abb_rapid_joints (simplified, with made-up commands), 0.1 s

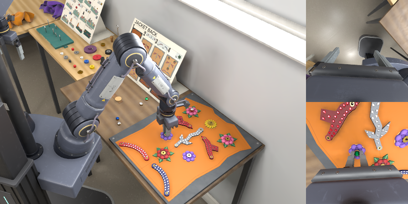R joints 40 19 -13 115 -15 31 8, 276 -481 40, 1 0 -100, -74 -68 0, 16. L joints -22 -4 -24 110 -22 74 5, 339 300 259, 0 0 -100, 0 -100 0, 110. Torso joints 502. Base. Camera -645 -695 1086, 71 21 -68, 29 -96 0
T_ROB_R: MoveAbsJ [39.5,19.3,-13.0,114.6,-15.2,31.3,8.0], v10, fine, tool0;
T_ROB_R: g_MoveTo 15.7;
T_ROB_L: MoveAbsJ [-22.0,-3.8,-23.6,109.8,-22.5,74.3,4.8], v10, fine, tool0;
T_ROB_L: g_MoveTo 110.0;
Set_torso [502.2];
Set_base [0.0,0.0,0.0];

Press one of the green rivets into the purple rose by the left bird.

T_ROB_R: MoveAbsJ [39.7,20.1,-13.1,114.6,-15.3,30.4,8.0], v40, fine, tool0;
T_ROB_R: g_MoveTo 0.0;
T_ROB_L: MoveAbsJ [-22.0,-3.7,-23.5,109.8,-22.5,74.4,4.8], v10, fine, tool0;
Set_base [0.0,-0.2,0.0];
